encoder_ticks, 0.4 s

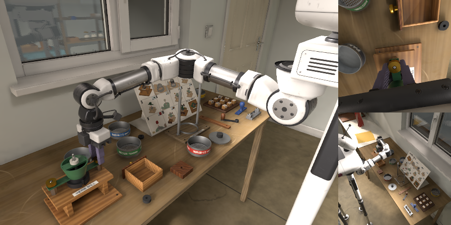R joints 1 99 -100 85 -80 81 167, 676 379 122, 0 0 -100, -100 -10 0, 26. Torso joints 646. Base. Camera 108 648 590, 61 -66 -45, -73 -69 2
2056,3175,908,3013,1142,2968,3945,26,646,0,0,2048

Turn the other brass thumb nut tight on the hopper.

2056,3176,908,3014,1142,2968,3947,41,646,0,0,2048
